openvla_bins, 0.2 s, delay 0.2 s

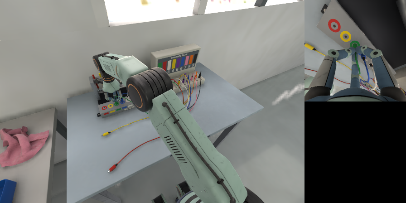R -226 -13 758, -1 68 73, 74 -49 46, 2, tips 0 -8 144, 9 4 145, -9 4 146. Base. Camera 631, 0 -69 -73

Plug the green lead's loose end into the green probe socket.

125 124 120 126 127 129 56 128 126 128 131 129 128 125 130 128 128 128 128
